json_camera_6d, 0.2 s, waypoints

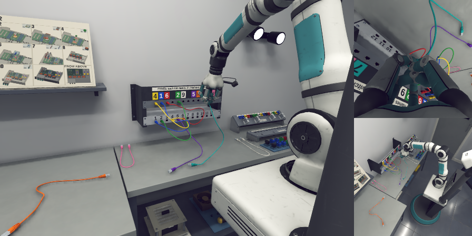R 164 -81 935, -9 85 52, -96 7 -28, 6, tips 0 -1 141, -14 4 115, 6 13 140, -9 16 142, 20 7 90. Base. Camera 1308, 2 -96 -27
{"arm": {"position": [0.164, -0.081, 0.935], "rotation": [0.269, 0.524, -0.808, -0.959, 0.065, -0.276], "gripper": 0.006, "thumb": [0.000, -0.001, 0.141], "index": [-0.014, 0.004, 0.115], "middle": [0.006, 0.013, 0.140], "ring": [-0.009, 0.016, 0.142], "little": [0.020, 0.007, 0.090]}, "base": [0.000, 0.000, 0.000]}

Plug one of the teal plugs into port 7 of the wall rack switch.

{"arm": {"position": [0.156, -0.076, 0.939], "rotation": [0.321, 0.525, -0.788, -0.940, 0.076, -0.332], "gripper": 0.000, "thumb": [0.000, 0.015, 0.127], "index": [-0.019, 0.006, 0.108], "middle": [0.002, 0.004, 0.135], "ring": [-0.005, 0.002, 0.135], "little": [0.019, 0.006, 0.093]}, "base": [0.000, 0.000, 0.000]}
